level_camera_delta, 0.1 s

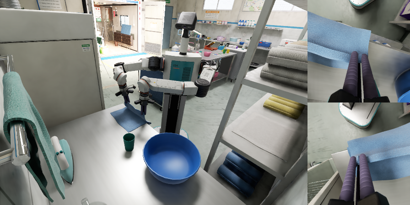R -191 646 1093, 17 97 17, 94 -10 -33, 12. L -44 646 927, -2 100 -3, 94 1 -33, 12. Camera 1591, 3 51 86, 100 -6 0

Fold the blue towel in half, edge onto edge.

R493508494497500504494 L494508494499500501494
